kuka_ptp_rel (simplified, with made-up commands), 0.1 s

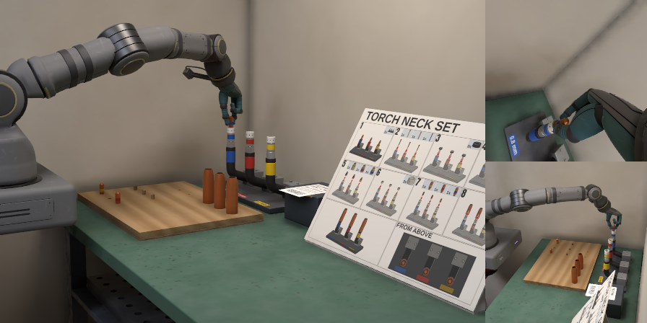R joints 8 66 60 47 121 -50 -171, 676 197 195, 0 0 -100, 91 42 0, 5, tips 14 27 104, 13 51 106, 6 38 58. Torso joints 570. Base. Camera -169 -1265 396, 51 84 -18, 86 -52 1

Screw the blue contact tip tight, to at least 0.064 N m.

GRIP(8.2)
SET_thumb({thumb_x -4.1, thumb_y 1.0, thumb_z 0.1})
SET_index({index_x 4.6, index_y -0.6, index_z -0.2})
